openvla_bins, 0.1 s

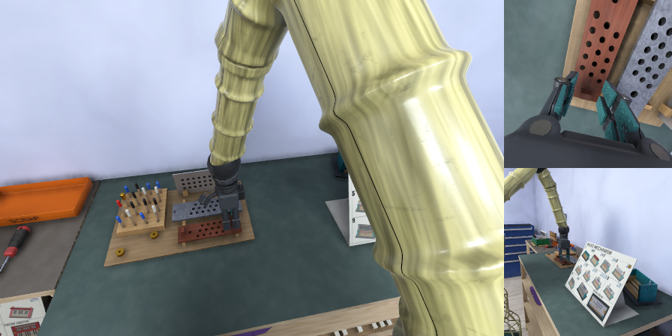R -70 162 776, 1 76 65, -20 -64 74, 44. Base. Head -5 41. Camera 693, 0 -76 -65

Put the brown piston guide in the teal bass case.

128 130 130 128 128 128 101 128 128 128 128 128
